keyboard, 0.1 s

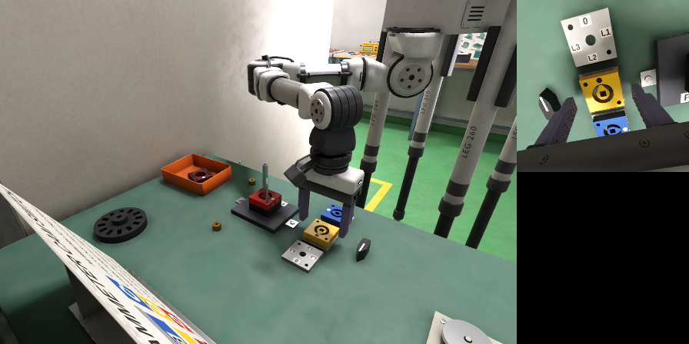R 121 351 450, 0 100 1, -78 0 63, 74. Base. Camera 390, -1 47 88, 100 1 0

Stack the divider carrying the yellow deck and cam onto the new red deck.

-
